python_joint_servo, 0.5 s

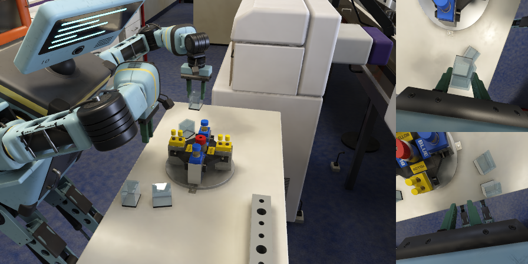R joints 139 9 -91 112 110 -85 105, 342 32 174, 0 0 -100, -6 -100 0, 25. L joints 144 68 -103 114 104 -97 -50, 436 356 179, 0 0 -100, -100 9 0, 43. Torso joints 398. Base. Camera 657 -808 727, -15 84 -52, 98 19 1
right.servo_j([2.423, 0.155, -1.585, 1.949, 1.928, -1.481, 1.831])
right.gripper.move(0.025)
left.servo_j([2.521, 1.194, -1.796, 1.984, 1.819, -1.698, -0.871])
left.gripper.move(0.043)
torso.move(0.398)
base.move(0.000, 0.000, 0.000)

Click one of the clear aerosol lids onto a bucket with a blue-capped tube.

right.servo_j([2.420, 0.155, -1.587, 1.949, 1.926, -1.479, 1.831])
left.servo_j([2.527, 0.838, -1.762, 1.799, 1.923, -1.662, -0.643])
left.gripper.move(0.033)
